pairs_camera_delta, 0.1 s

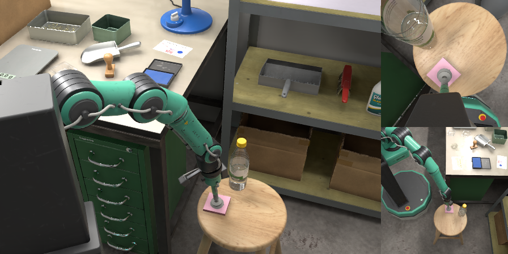R 86 249 1403, 14 69 71, 49 57 -66, 0. Camera 1571, 0 -75 -66

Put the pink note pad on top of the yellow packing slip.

position x=+1 y=+0 z=+2 rotation rx=+1.1 ry=+0.6 rz=-0.8
